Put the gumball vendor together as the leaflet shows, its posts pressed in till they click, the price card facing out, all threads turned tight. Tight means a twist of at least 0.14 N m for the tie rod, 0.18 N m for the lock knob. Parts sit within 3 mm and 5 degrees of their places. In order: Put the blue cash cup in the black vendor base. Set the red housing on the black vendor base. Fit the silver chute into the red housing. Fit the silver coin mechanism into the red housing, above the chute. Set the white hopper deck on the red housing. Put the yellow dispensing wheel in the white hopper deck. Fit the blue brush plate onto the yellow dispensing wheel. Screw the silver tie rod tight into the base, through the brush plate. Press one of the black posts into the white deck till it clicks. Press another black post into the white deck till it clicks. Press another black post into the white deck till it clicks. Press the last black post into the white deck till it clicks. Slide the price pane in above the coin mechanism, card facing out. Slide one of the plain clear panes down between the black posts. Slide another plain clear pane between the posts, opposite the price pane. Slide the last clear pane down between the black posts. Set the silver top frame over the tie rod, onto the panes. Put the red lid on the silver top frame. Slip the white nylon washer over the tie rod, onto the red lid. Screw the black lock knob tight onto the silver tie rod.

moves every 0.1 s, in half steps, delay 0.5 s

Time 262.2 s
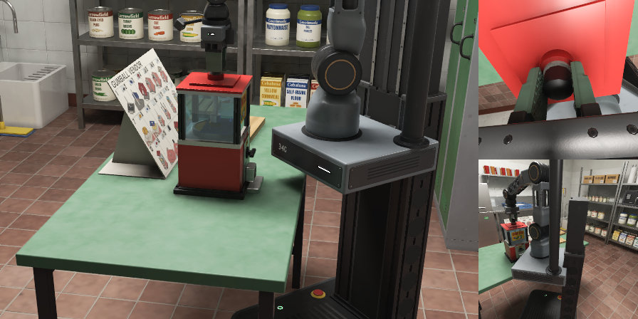C523 R481609658500600500526500597029e561530662

R502500501500616500500
R502500501502618501500
R502500501500618500500
R502500501500616500500
R502500501500616500500
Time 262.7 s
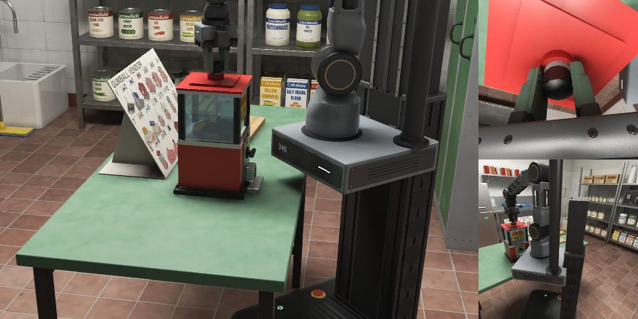C523 R481609658500600500595500532029e560530662

R504500502500616500500
R504500502500616500500
R504500500501618498500
R504500500501618498500
R504500500500616500500
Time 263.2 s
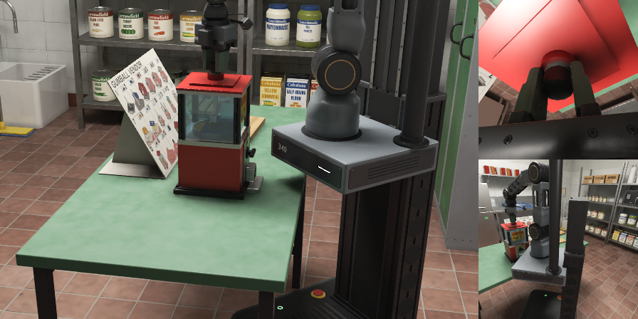C523 R481609658500600500571500429029e560530662

R503500499500616500500
R503500499501616498500
R503500499501616498500
R503500499500618500500
R503500499500618500500
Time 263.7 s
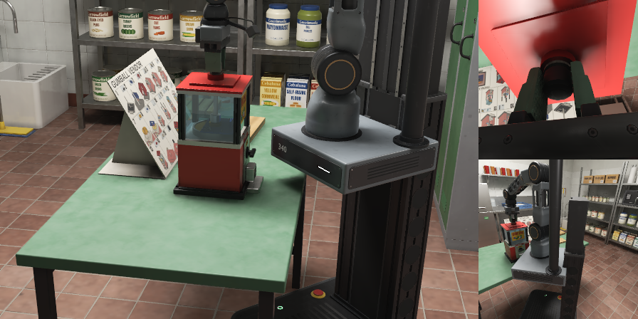C523 R481609658499600500458500409029e561530662

R501500498500616500500
R501500498500616500500
R501500498500616500500
R501500498500616500500
R501500498500610500510
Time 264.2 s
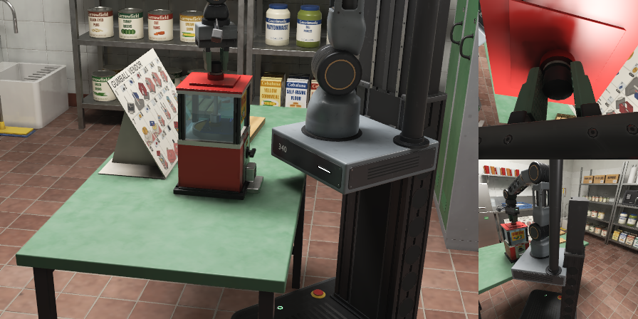C523 R481609658499600500400499498029e561530662

R501500498500570500509
R500500500498518499500
R500500500498458499500
R498500499500408500500
R498500499500386500500
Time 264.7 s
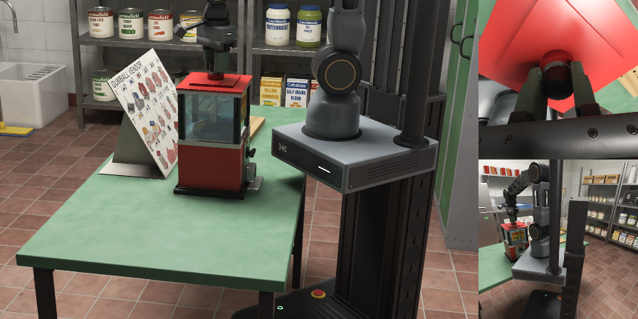C523 R481610658499600501443499582029e561530662

R500500500500384500500
R500500500500384500500
R500500500500384500500
R500500500500384500500
R500500500500384500500
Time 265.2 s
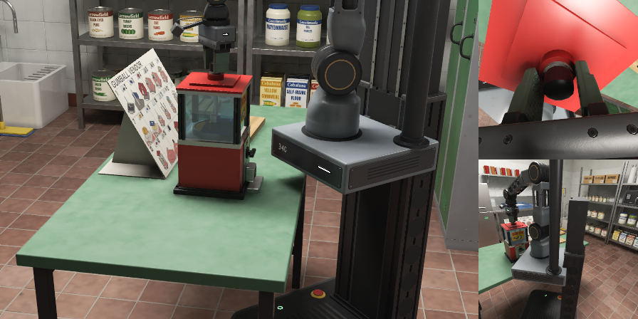C523 R481610658500600500440500580038e560530662

R500500500500384500500
R500500500500384500500
R500500500500384500500
R500500500500384500500
R500500500500384500500
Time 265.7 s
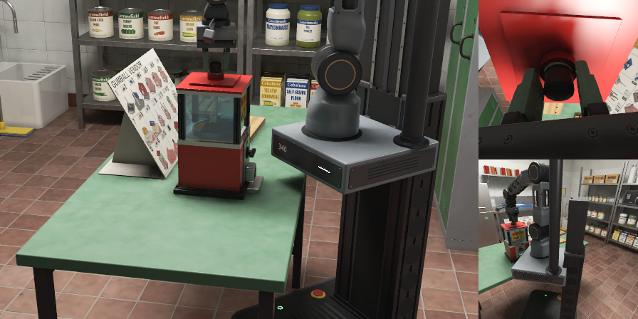C523 R481610658500600500402500482038e560530662

R500500500501384498500
R500500500501384498500
R500500500500384500500
R500500500500384500500
R500500500500384500500
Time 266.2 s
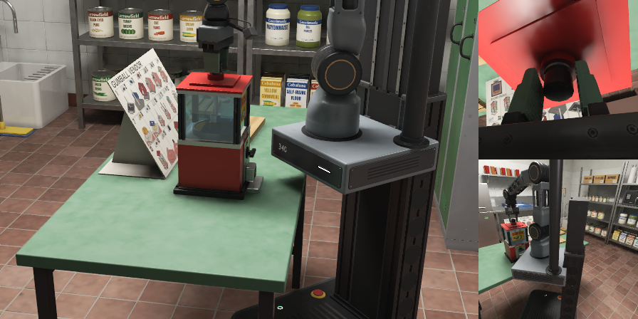C523 R481610658499600500472500404038e561530662

R500500500500382500500
R500500500500382500500
R500500500500384500500
R500500500500384500500
R500500500500384500500
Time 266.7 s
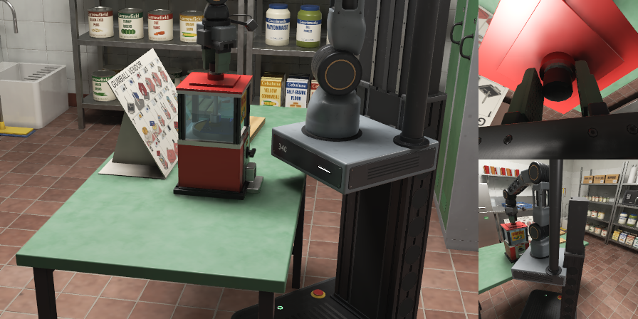C523 R481610658500600500580501440038e560530662

R500500500500384500500
R500500500500384500500
R500500500500392500462
R500500500500432500500
R500500500500472500500
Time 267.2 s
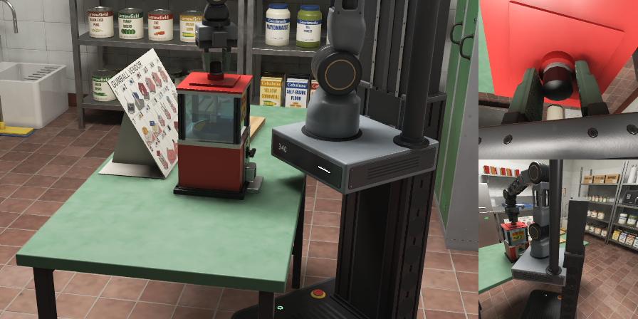C523 R481610658499600500589500546038e561530662

hold
hold
hold
hold
hold
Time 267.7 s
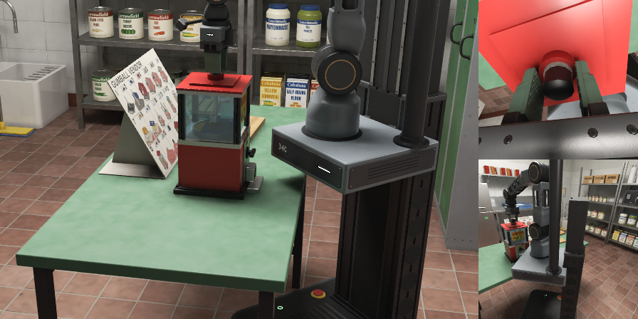C523 R481610658499600500525500597038e560530662

R500500500500550500500
R500500500500600500500
R500500500500616500500
R500500500500616500500
R500500500500616500500
R499500502500616500500
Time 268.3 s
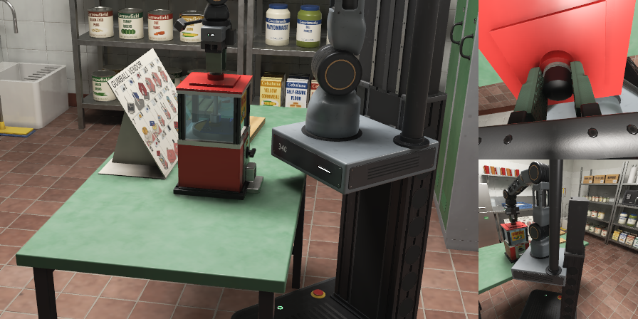C523 R481610658499600500537500593029e561530662

R501500503500616500500
R502500501500618500500
R502500501500618500500
R502500501500616500500
R502500501500616500500
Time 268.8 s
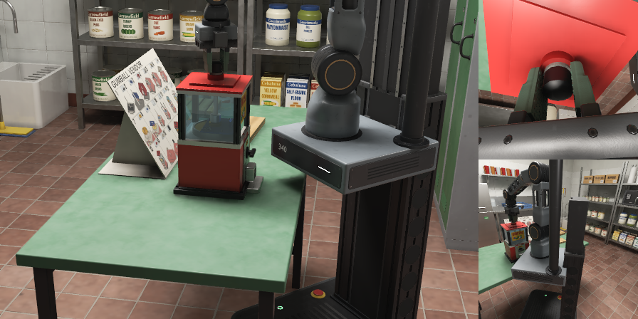C523 R481610658499600500598501520029e560530662

R502500501500618500500
R504500502500618500500
R504500500500618500500
R503500499500618500500
R503500499500616500500
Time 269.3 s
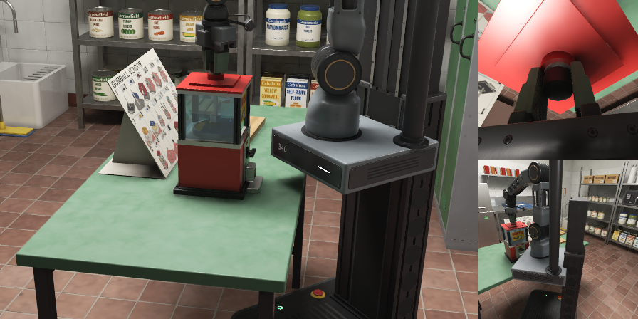C523 R481610658499600500562501421029e560530662

R503500499500616500500
R503500499500616500500
R503500499500618500500
R503500499500618500500
R503500499500616500500
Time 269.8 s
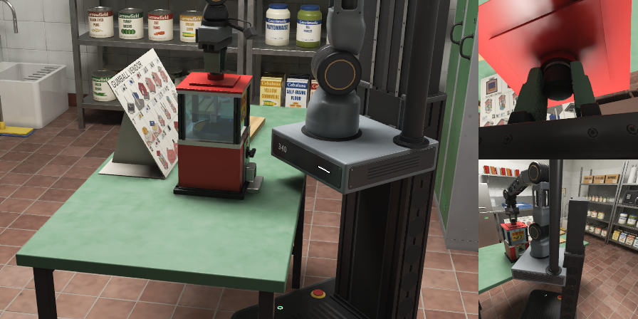C523 R481610658499600500456500410029e560530662

R501500498500616500500
R501500498500618500500
R501500498500618500500
R501500498500616500500
R501500498500608500510
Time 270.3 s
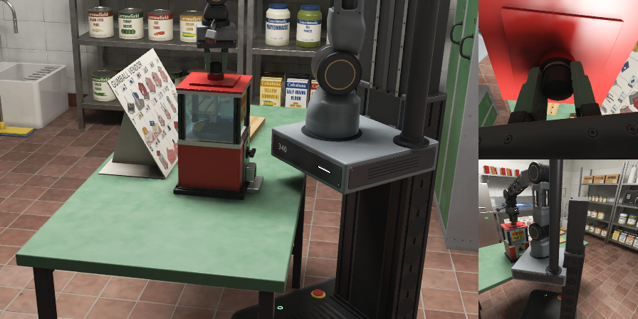C523 R481610658499600500401499510029e560530662

R501500498500570500500
R500500500500520500500
R500500500500458500500
R500500500500408500500
R500500500500388500500
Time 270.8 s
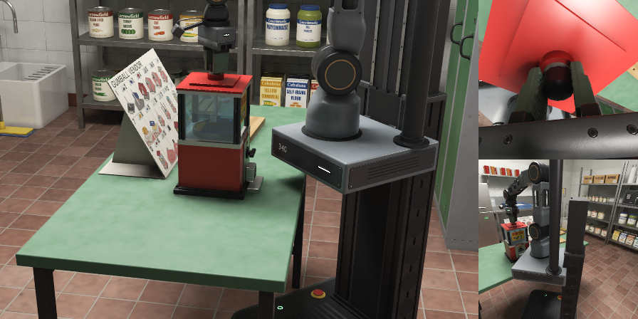C523 R481610658500600500454500589029e560530662

R500500500500384500500
R500500500500382500500
R500500500500384500500
R500498500500384500500
R500498500500384500500
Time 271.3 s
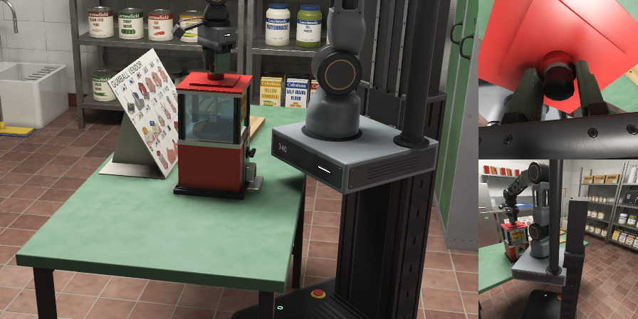C523 R481610658499600500426500567039e560530662

R498500499500384500500
R498500499500384500500
R500500500500384500500
R502500501500384500500
R500500500500384500500
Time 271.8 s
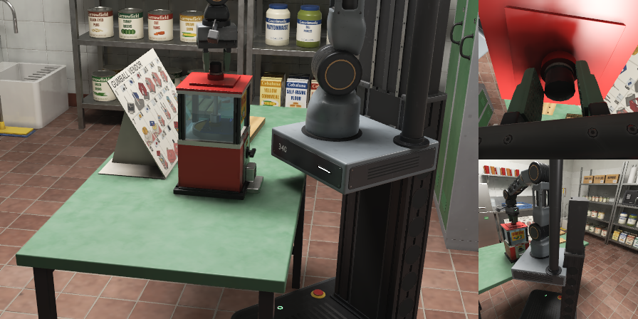C523 R481610658499600500403499474039e561530662

R500500500500384500500
R500500500500384500500
R500500500500384500500
R500500500500384500500
R499500502500384500500
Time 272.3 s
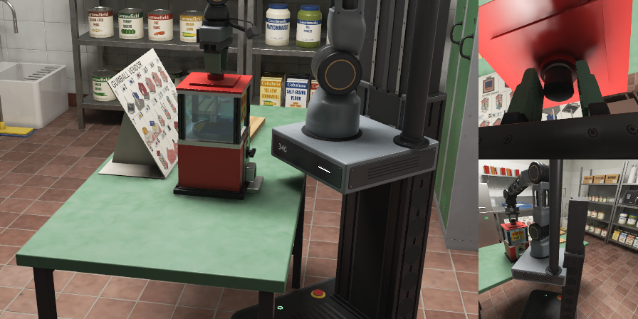C523 R481610658499600500480500402039e561530662

R499500502502382501500
R500500500502382501500
R501500498500384500500
R500500500500384500500
R500500500500384500500
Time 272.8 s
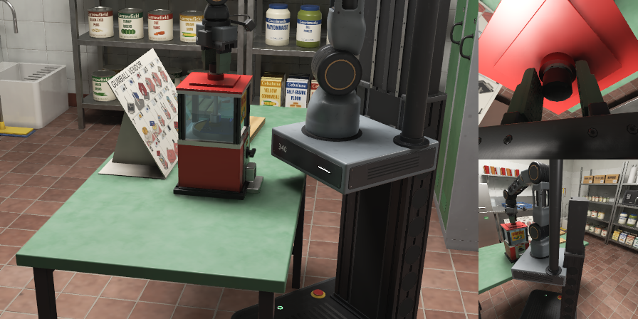C523 R481610658500600500585500447039e560530662

R500500500500384500500
R500500500500384500500
R500500500500392500461
R500500500500432500500
R500500500500472500500
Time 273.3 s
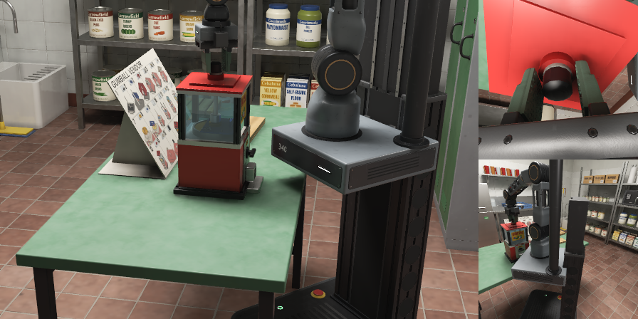C523 R481610658499600500585500553039e560530662

hold
hold
hold
hold
hold
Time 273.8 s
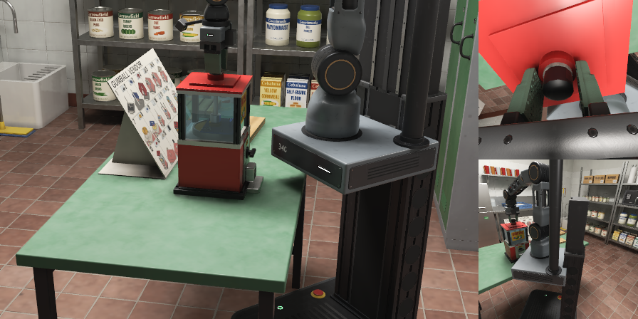C523 R481610658499600500525500597035e560530662

R500500500500550500500
R500500500500600500500
R500500500500614500500
R500500500500616500500
R499500502500616500500
R499500502500616500500
R502500501500616500500
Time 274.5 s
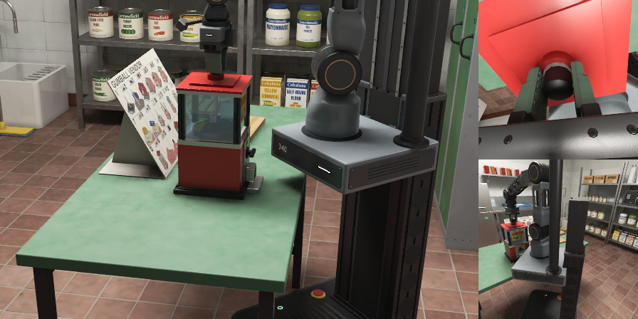C523 R481610658499600500549500587029e560530662

R502500501500616500500
R502500501500616500500
R502500501500616500500
R502500501500618500500
R504500502500618500500
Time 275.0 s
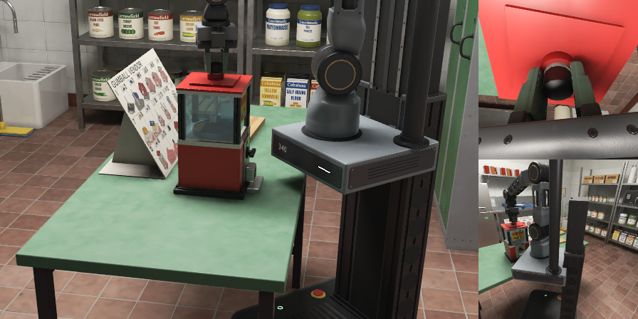C523 R481610658499600500600501507029e560530662

R504500502500616500500
R504500500500616500500
R504500500500616500500
R503500499500616500500
R503500499500616500500
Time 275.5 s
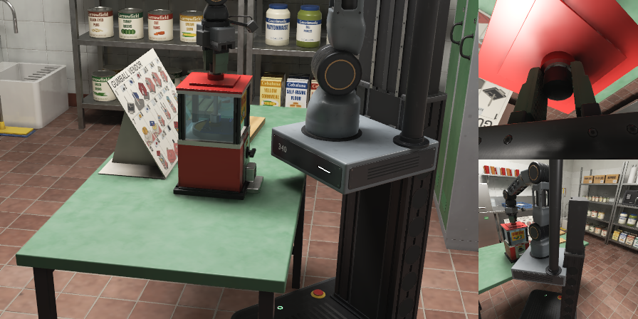C523 R481610658499600500541500409029e560530662

R503500499500616500500
R503500499500618500500
R503500499500618500500
R501500498500616500500
R501500498500616500500
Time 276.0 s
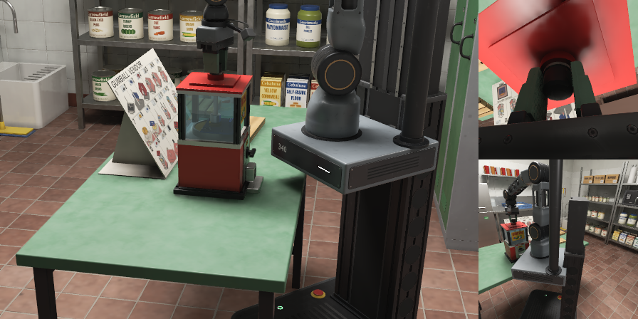C523 R481610658499600500437500423029e560530662

R501500498500616500500
R501500498500616500500
R501500498500616500500
R501500498500610500510
R501500498500570500509
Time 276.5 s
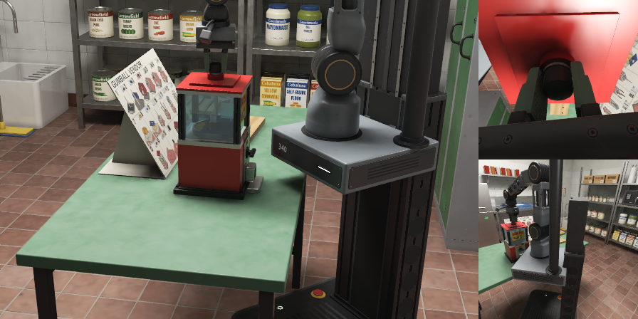C523 R481610658499600500401499511029e560530662

R500500500500520500500
R500500500500462500500
R500500500500416500500
R500500500500396500500
R500500500500392500500
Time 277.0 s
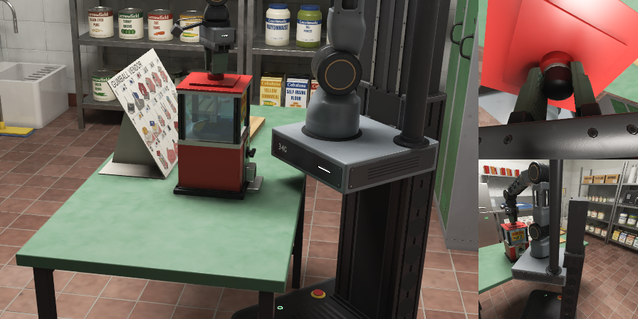C523 R481610658499600500464500593029e560530662

R500500500500392500500
R500500500500394500500
R500500500500394500500
R500500500500392500500
R500500500500392500500
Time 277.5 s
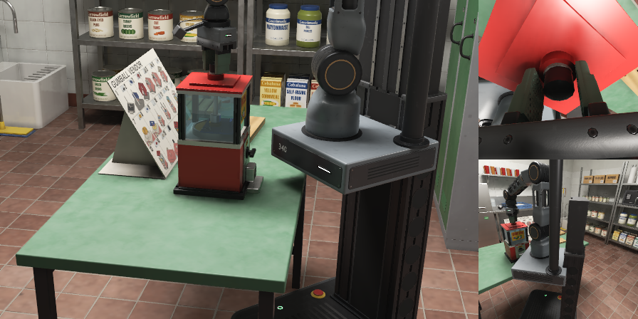C523 R481610658499600500429499571038e560530662

R500500500500394500500
R500500500501394498500
R500500500501394498500
R498500499500394500500
R500500500500394500500
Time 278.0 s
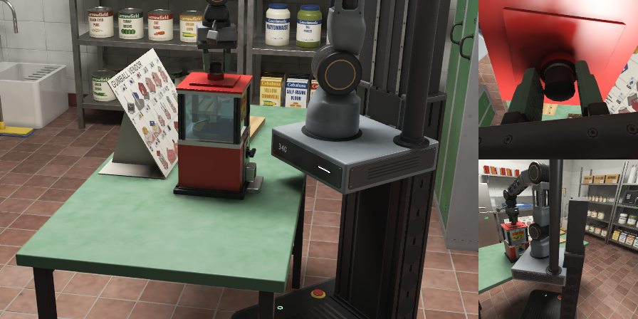C523 R481610658499600500406499467038e560530662

R500500500500392500500
R500500500500392500500
R500500500500394500500
R500500500500400500462
R500500500500436500500
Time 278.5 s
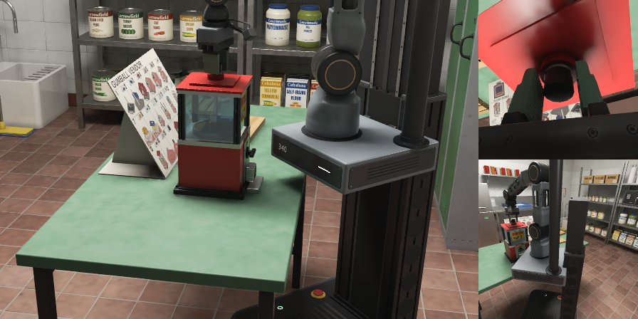C523 R481610658499600500478500402038e560530662

R500500500500476500500
R500500500500494500500
hold
hold
hold
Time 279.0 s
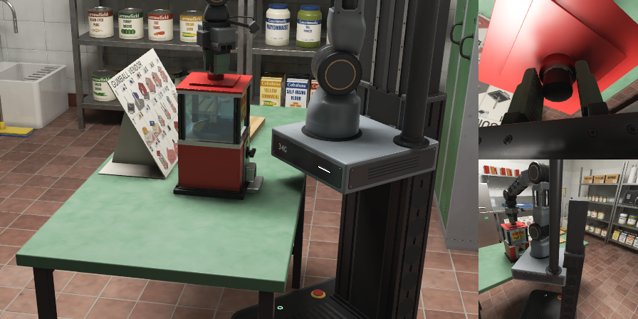C523 R481610658499600500563501422038e560530662

hold
R501500498500548500500
R501500498500594500500
R500500500500608500500
R500500500500610500500
R500500500500610500500
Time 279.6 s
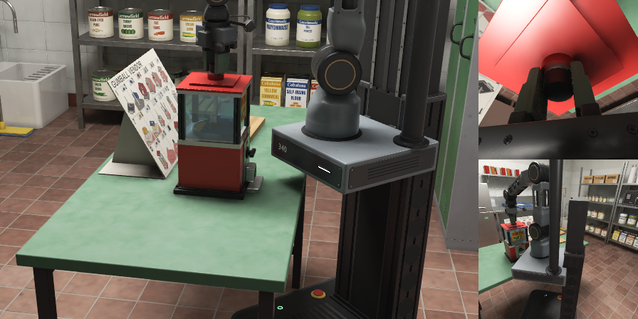C523 R481610658499600500572501430029e560530662

R500500500500608500500
R500500500500608500500
R500500500500610500500
R500500500500610500500
R500500500500608500500
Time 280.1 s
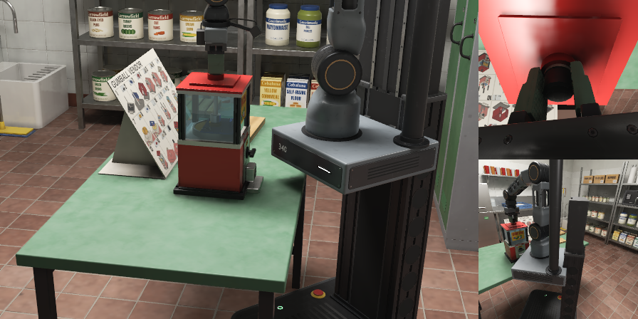C523 R481610658499600500483500402029e560530662

R500500500500608500500
R502500501500610500500
R502500501500610500500
R502500501500604500500
R502500501500566500500
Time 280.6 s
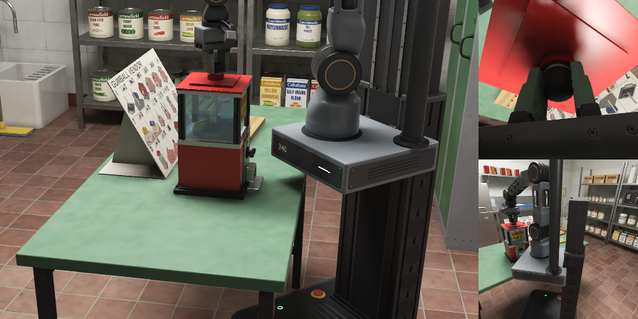C523 R481610658500600500407500464029e560530662

hold
hold
hold
R502500501500502500510
hold
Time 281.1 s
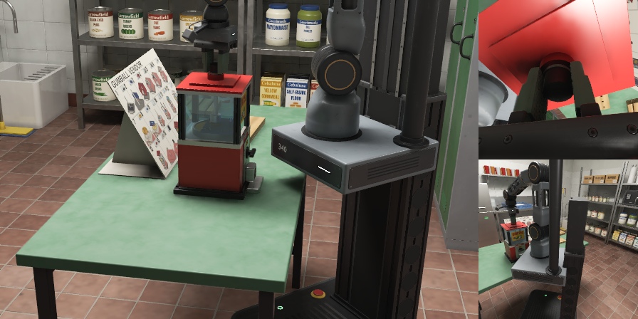C523 R481610658500600500412500548029e560530662

hold
hold
hold
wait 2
R500480500
R500460500
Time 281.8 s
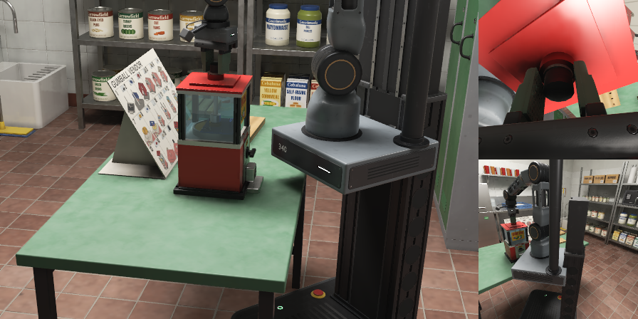C523 R481611658500600500414500551038e560530662

R504440500
R512428500500500500540
R530426503500500500540
R550434505500500500540
R566444504500500500540
R571456505501500498540
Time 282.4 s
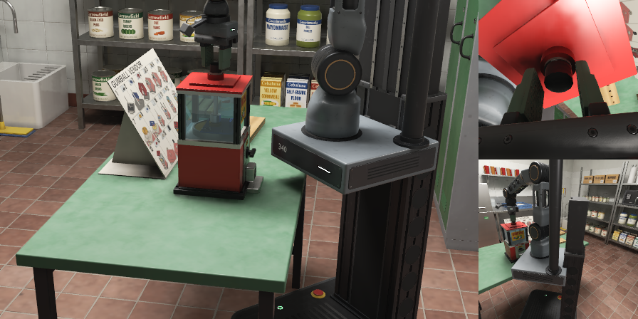C523 R481605658500600500414500552039e563530662

R559470505501500498540
R539482503500500500533
R520490502
hold
hold
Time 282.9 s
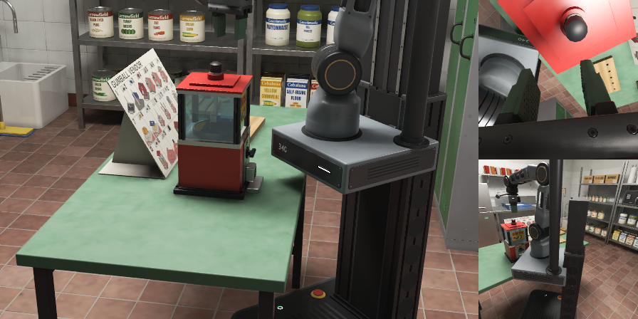C523 R492588658499600500414499552052e576533663

hold
hold
hold
hold
hold
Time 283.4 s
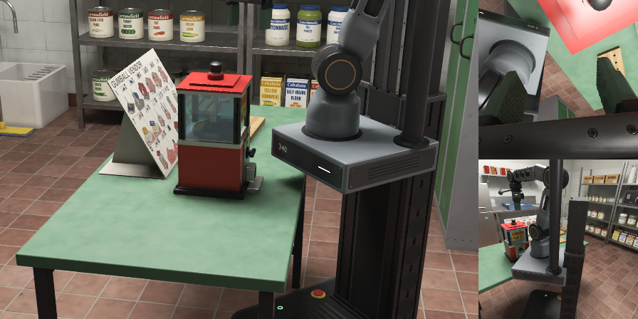C523 R501583659499600500414499552079e586536663

hold
hold
hold
hold
hold
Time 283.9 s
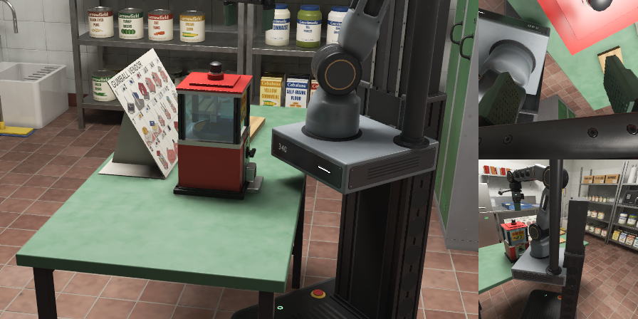C523 R501583659499600500414499552094e586536663

hold
hold
hold
hold
hold
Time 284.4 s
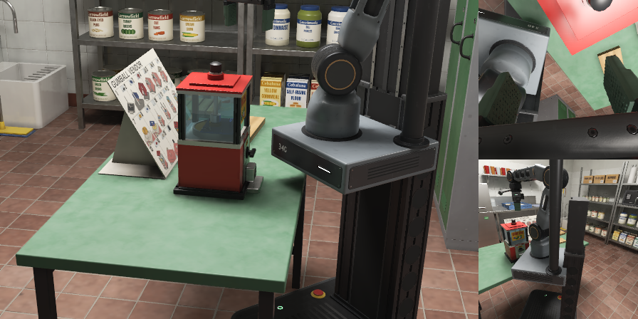C523 R501583659499600500414499552094e586536663

done
